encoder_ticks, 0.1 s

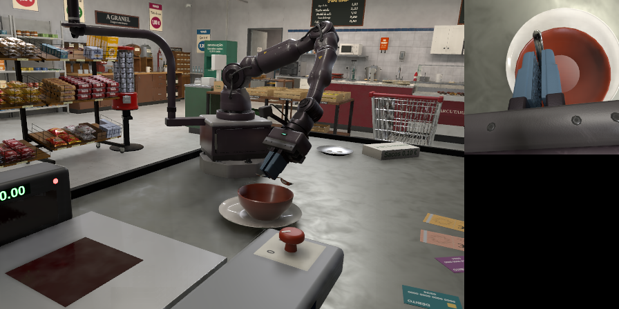R joints -50 63 -54 108 6 21 -98, 432 -63 112, 25 -65 -72, -94 -35 0, 5. Camera 1189 -415 360, -92 31 -25, 32 95 3
1483,2761,1433,3279,2117,2286,936,5

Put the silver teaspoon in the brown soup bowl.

1487,2833,1424,3286,2119,2238,973,0
